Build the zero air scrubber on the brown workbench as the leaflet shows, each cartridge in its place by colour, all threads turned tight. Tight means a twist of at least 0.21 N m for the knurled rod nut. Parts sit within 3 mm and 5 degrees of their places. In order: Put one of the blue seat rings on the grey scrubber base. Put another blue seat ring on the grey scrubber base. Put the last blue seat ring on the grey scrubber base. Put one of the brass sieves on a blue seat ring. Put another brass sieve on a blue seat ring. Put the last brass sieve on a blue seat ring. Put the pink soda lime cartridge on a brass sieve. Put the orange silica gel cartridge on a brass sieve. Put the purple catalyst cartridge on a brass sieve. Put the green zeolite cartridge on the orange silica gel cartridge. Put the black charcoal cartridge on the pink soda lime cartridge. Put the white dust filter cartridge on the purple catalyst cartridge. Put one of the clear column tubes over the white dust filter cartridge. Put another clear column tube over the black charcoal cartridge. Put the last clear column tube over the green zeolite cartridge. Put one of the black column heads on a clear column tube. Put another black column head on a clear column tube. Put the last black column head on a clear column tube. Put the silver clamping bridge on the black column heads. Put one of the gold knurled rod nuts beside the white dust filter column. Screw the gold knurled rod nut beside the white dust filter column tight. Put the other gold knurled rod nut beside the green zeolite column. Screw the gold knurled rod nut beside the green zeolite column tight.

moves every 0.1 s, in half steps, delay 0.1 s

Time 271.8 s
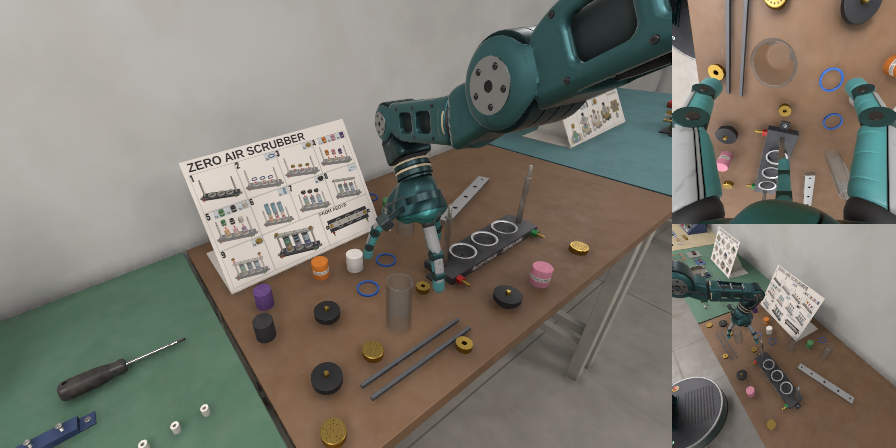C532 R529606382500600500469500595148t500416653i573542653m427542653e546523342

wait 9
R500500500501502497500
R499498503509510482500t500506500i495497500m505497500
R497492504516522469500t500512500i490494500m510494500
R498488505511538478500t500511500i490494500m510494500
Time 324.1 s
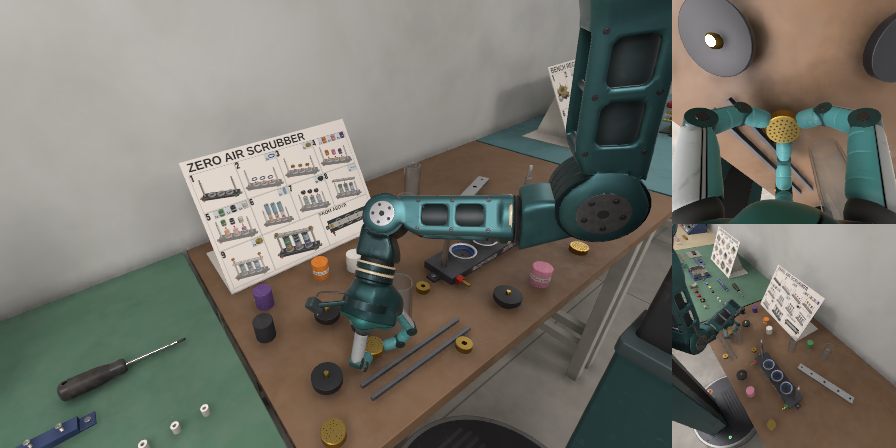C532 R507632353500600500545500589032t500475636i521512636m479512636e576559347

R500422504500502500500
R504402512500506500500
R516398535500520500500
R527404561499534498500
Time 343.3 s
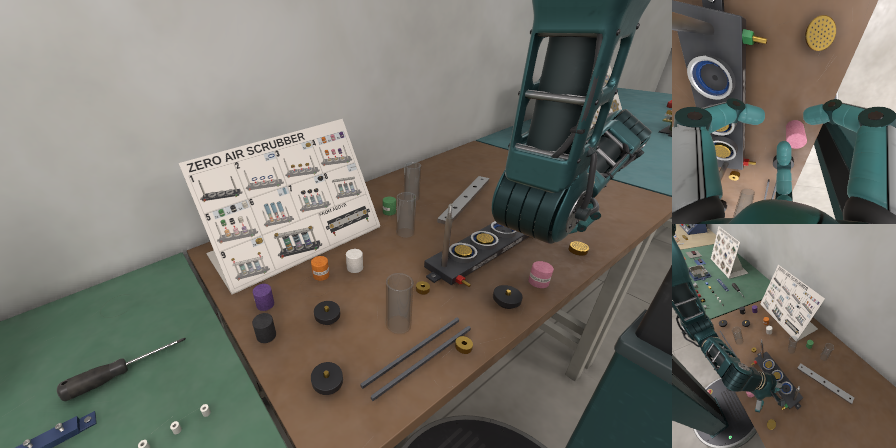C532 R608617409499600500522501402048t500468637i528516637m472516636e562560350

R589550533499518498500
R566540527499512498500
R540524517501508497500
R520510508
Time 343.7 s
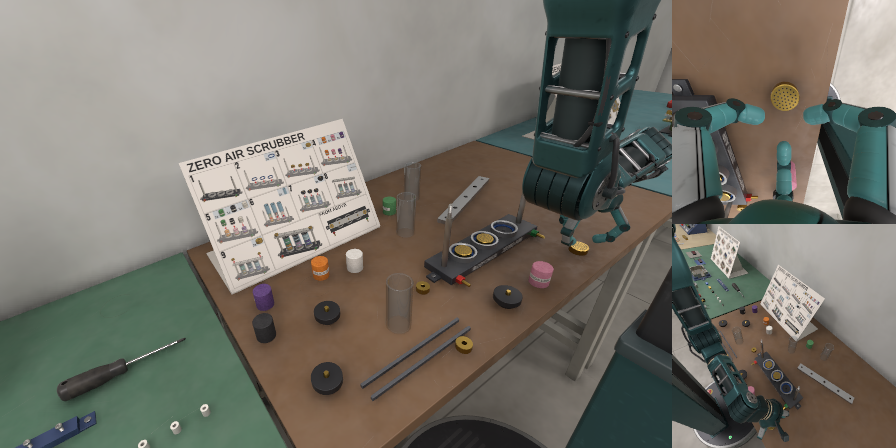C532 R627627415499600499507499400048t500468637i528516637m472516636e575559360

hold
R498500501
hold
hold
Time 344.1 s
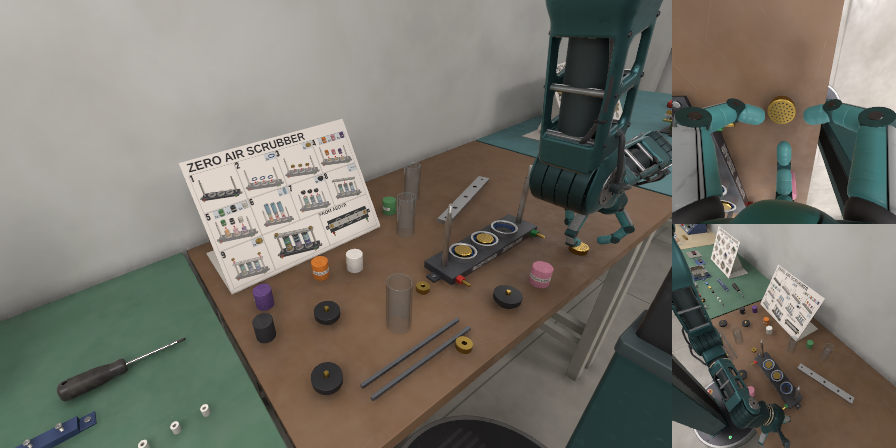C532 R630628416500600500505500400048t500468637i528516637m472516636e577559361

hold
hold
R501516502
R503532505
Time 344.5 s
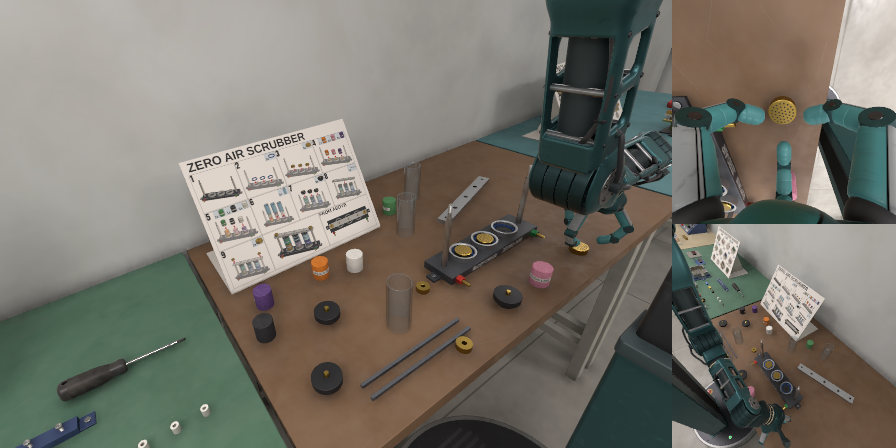C532 R630628416500600500506500400048t500468637i528516637m472516636e577559361

R503538505
R501534502
R500518500
hold
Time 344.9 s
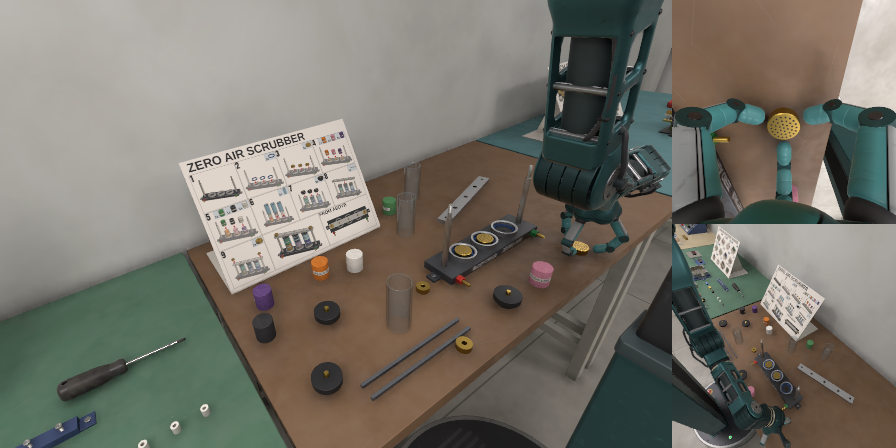C532 R630636417500600500506500400048t500468637i528516637m472516636e579558363

hold
R499500498t500503500i497498500m502499500
Rt500505500i495497500m504498500
Rm504498500
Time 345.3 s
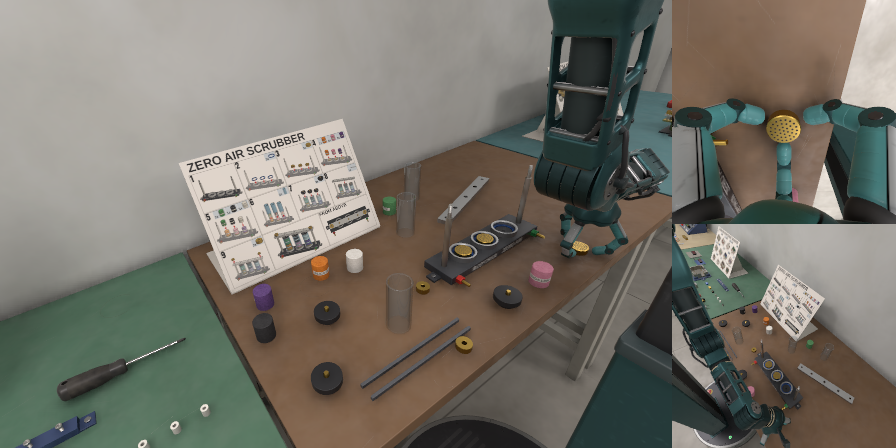C532 R630636417500600500506500400047t500468637i528516636m473516636e580558363

Rt500505500i496497500m504498500
Rt500505500i496497500m504498500
Ri496497500m504498500
Rt500498500i499500500m502499500
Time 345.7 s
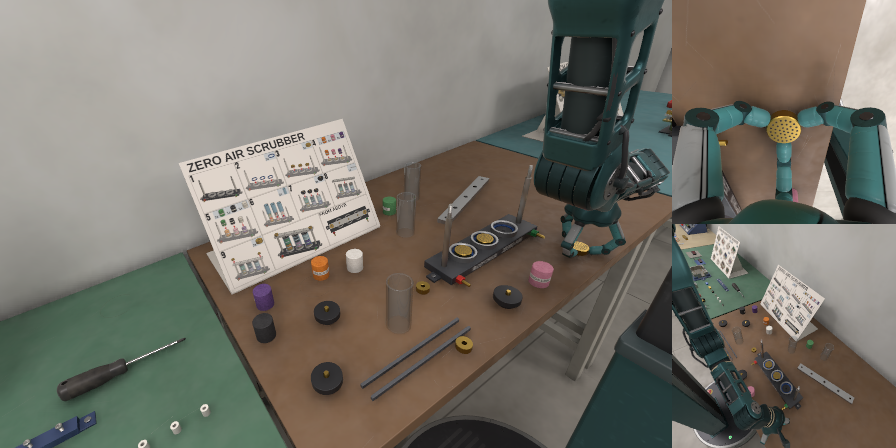C532 R630636417500600500506500400034t500475637i522512637m478513637e579558363

Rt500502498i495497497m505497497
Rt500506496i490494494m509495494
Rt500510494i487492491m512493491
Rt500508495m512493493
Ri488493492
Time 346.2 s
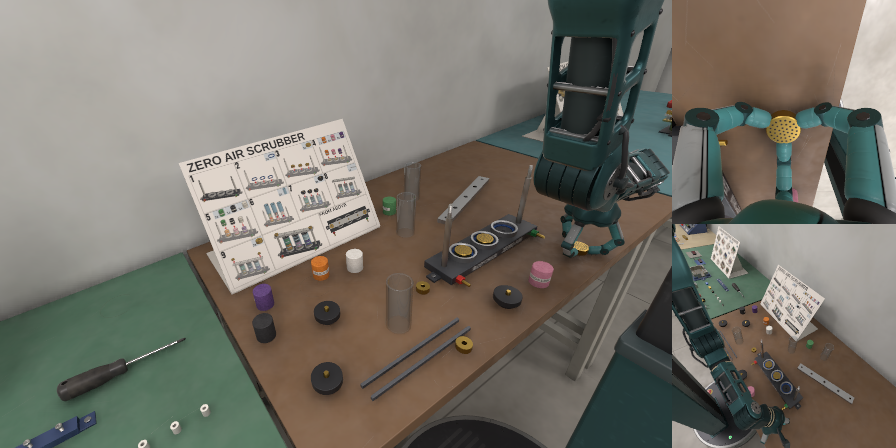C532 R630636417500600500506500400032t500475636i521512636m479512636e579558363

hold
hold
R501488502
R501474502
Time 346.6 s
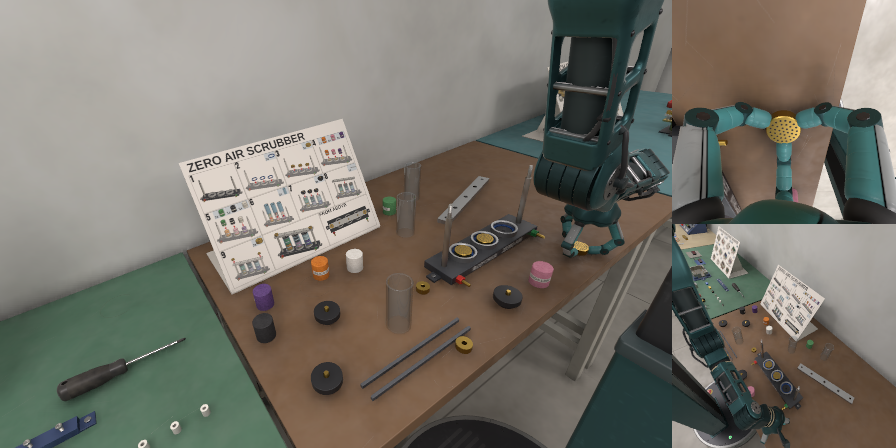C532 R630636417500600500506500400032t500475636i521512636m479512636e579558363

R497462499
R495454498
R479442495500496500500
R460436491498490501500
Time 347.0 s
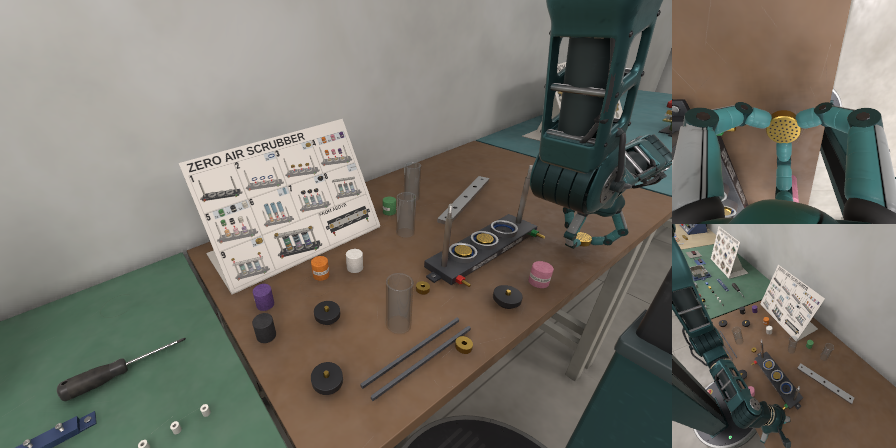C532 R630628417500600500506500400032t500475636i521512636m479512636e577559362

R450442490498488501500
R448452491500488500500
R458466492501488502500
R466476495499490503500
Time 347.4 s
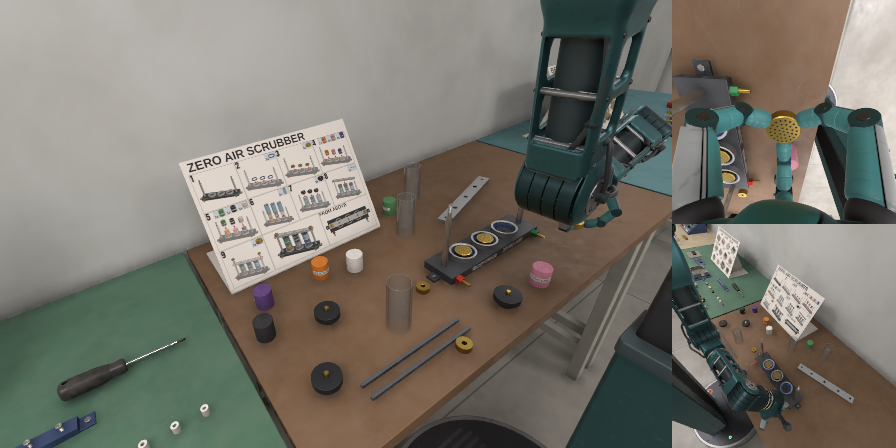C532 R620616415501600500514500401032t500475636i521512636m479512636e570560357

R455476500498484501500
R439472509500476500500
R435482527500472500500
R440498540499470503500
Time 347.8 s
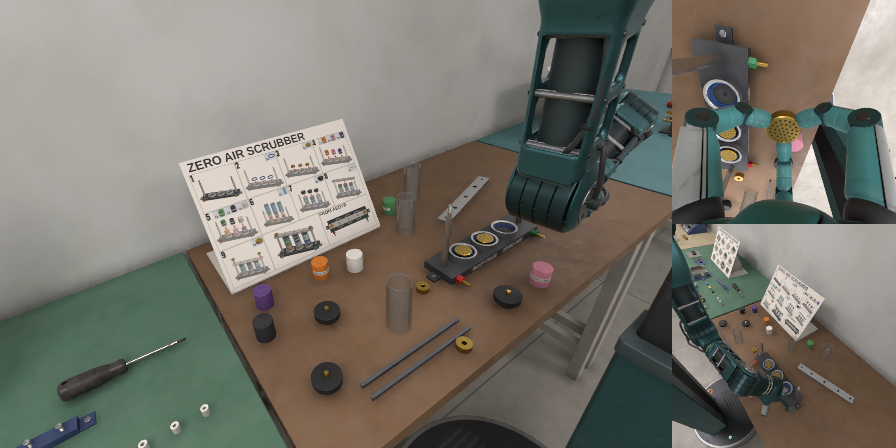C532 R608609416501600500529500404032t500475636i521512636m479512636e565560353

R458508542499476503500
R475514535501484502500
R482520539501486502500
R478526545500484500500
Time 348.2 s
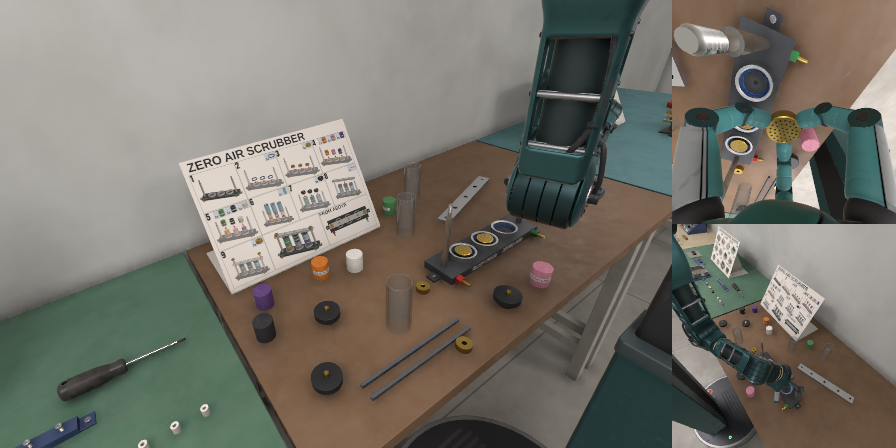C532 R599612424500600500545500410032t500475636i521512636m479512636e568560357

R475536547502484499500t500508496i488492492m511492493
R477544543503486501500i488492492m511492493
R487544527501492502500i488492492m511492493
R496538509i488492492m511492493
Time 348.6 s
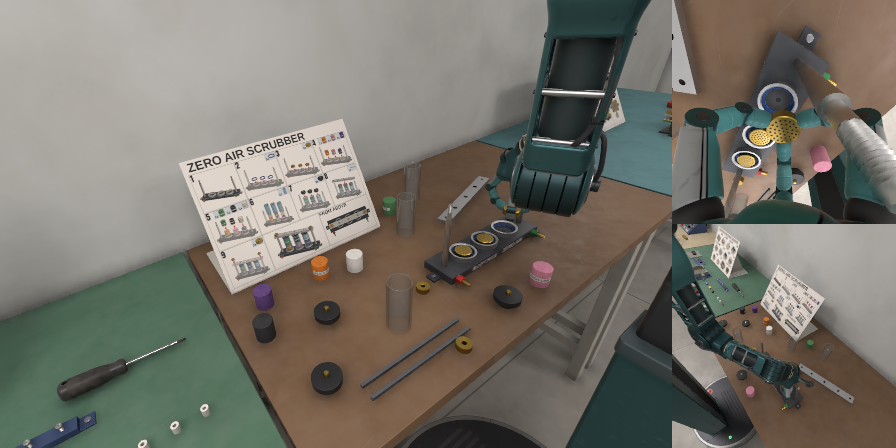C532 R595619433500600500554500416032t500475636i521512636m479512636e570560362

R500520500i488492492m511492493
R501506497502500499500i488492492m511492493
Ri488492492m511492493
Ri488491492m511492493
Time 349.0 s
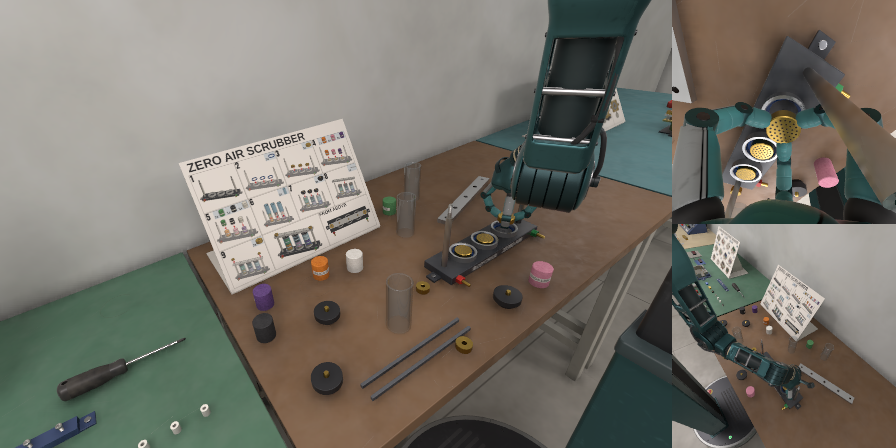C532 R594624434500600500555500416032t500475636i521512636m479512636e570559363

Ri488491491m511492492
Ri488491491m511492492
Ri489491491m511492492
Ri489491491m511492492
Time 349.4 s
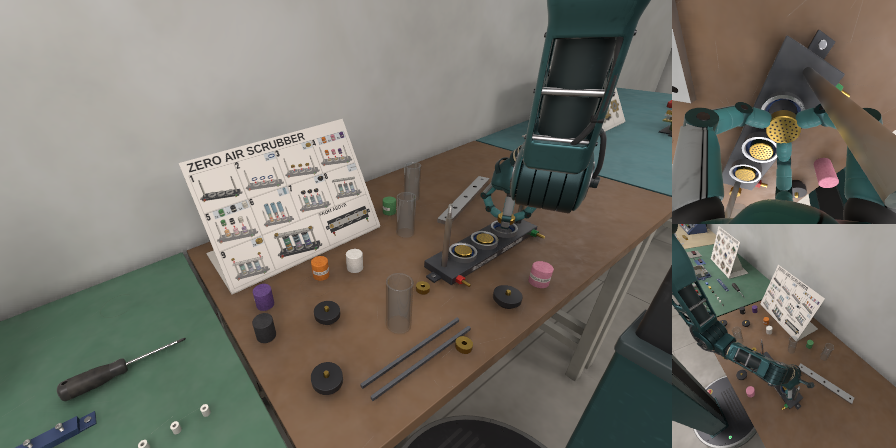C532 R594624434500600500555500416032t500475636i521512636m479512636e570559363

Ri489491492m511492493
Ri489491492m511492493
Ri489491491m511492492
R498508501i489491491m511492492
R498518501i489491491m511492492
R500520500i489491491m511492492
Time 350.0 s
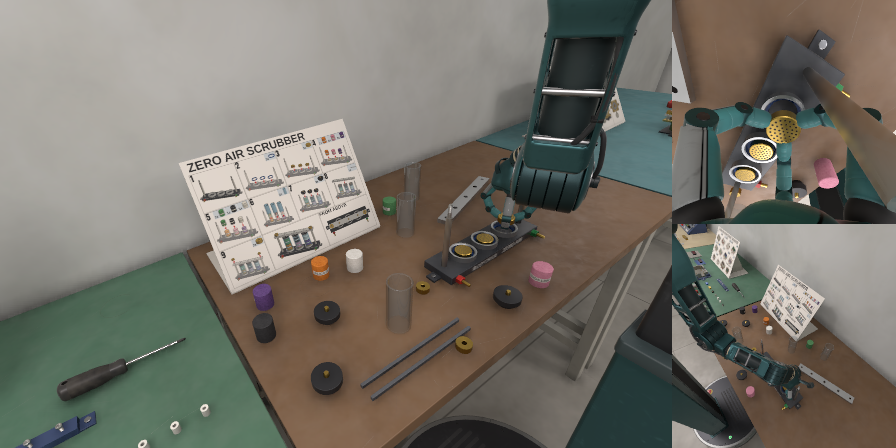C532 R594625434500600500555500416032t500475636i521512636m479512636e570559363

R500516500i489491492m511492492
R500508500i489491492m511491492
Ri489491491m511491492
Ri489491491m511491492
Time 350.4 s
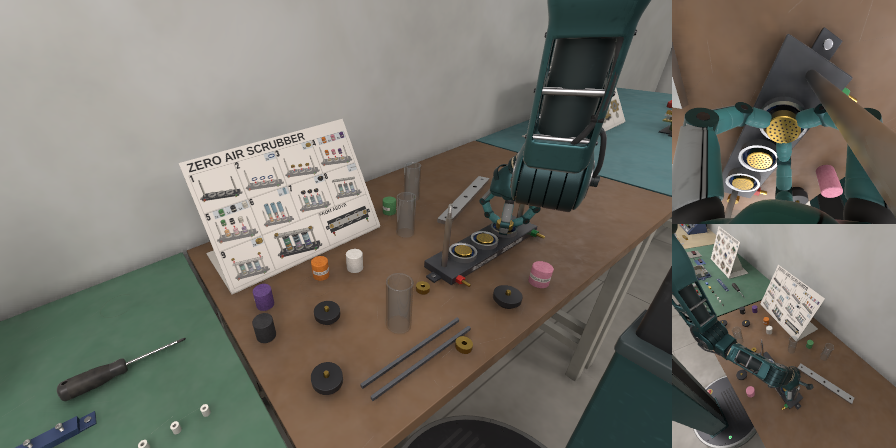C532 R594628434500600500555500416032t500475636i521512636m479512636e570559364

Ri489491491m511491492
Rt500506497i491493494m508493494
Rt500502499i497497498m503498498
Rt500499500i501500500m499500500
Rt500498500
Rt500498500i502501500m498501500
Rt500498500i502501500m498501500
Rt500495500i505503500m496502500
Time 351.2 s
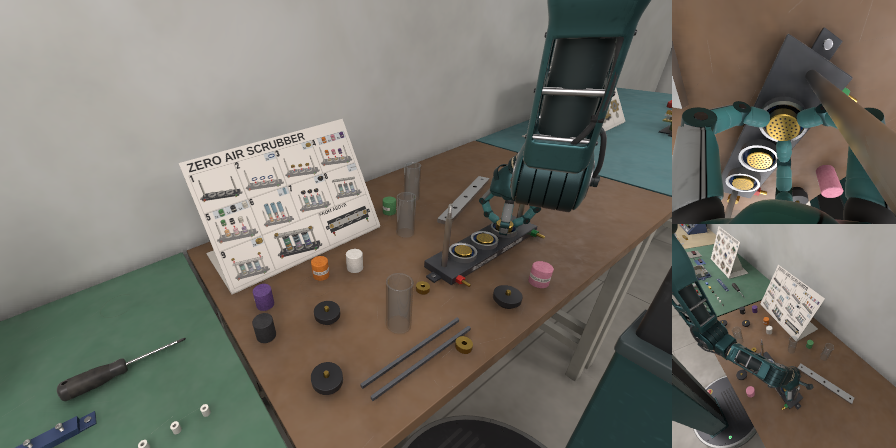C532 R594628434500600500555500416035t500473636i522513636m478513636e570559363

Rt500496500m496502500
hold
hold
hold
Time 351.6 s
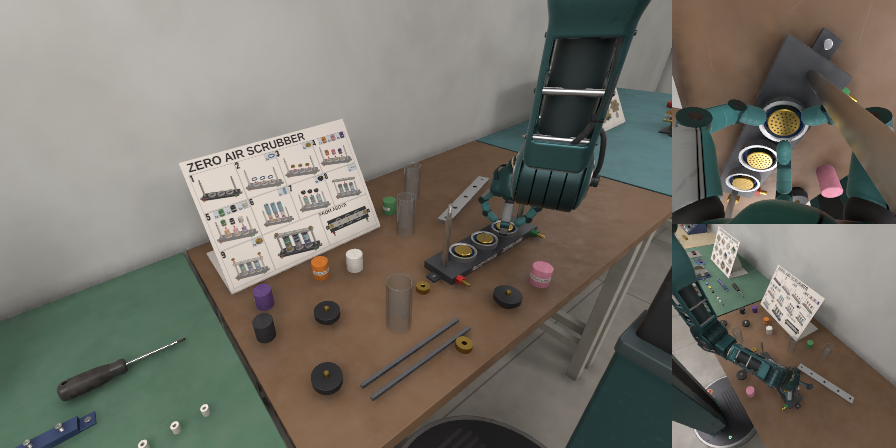C532 R594628434500600500555500416045t500469636i527515636m473515636e570559363

hold
R500484500
R500470500
R500466500
R500470500
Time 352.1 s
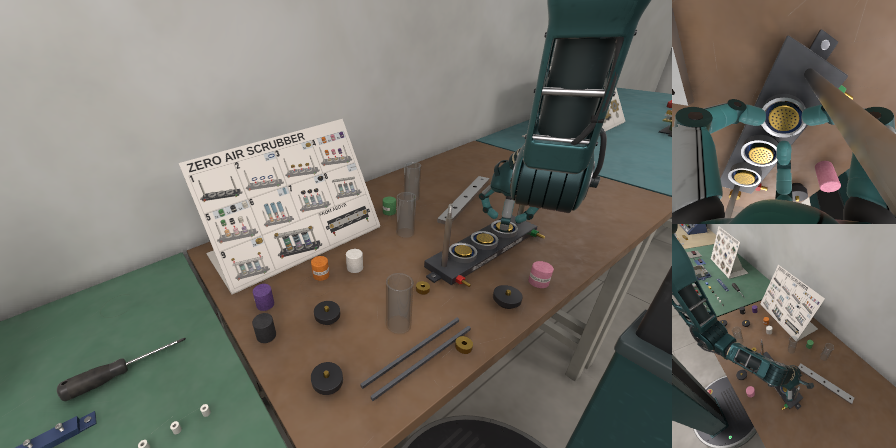C532 R594625434500600500555500416046t500469636i527515636m473515636e570559363

R500482500
hold
hold
Rt500500501i501500501m499500501
Rt500494506i506503506m494503506
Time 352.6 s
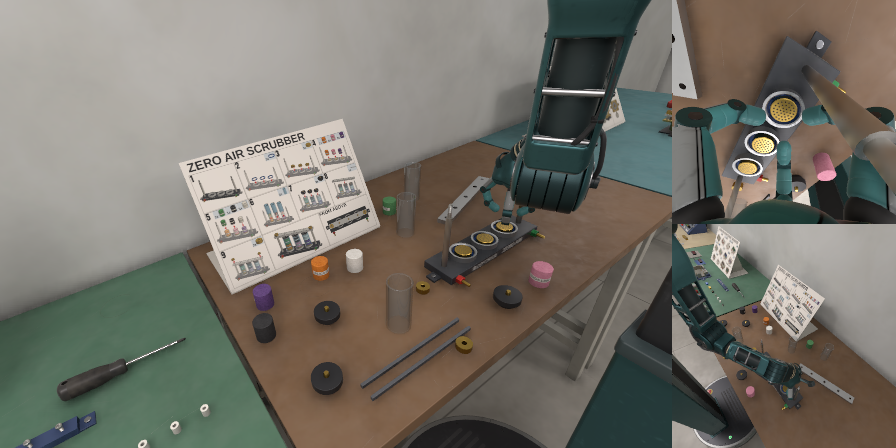C532 R594621434500600500555500416046t500469636i527516636m473515636e570560363

Rt500480514i520511515m480511515
Rt500460516i530518516m470518516
Rt500459509i534520509m466520509
hold
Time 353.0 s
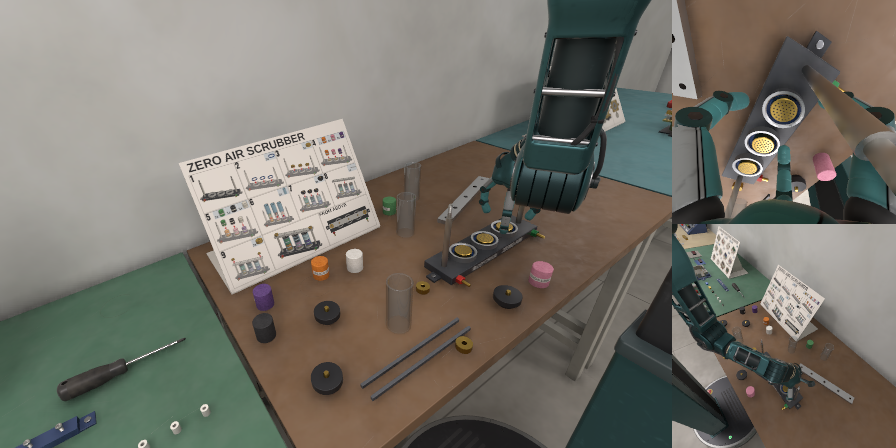C532 R594621434500600500555500416105t500437654i552530653m448530653e570560363

Rt500486498i515509498m485509498
hold
hold
Rm498501500
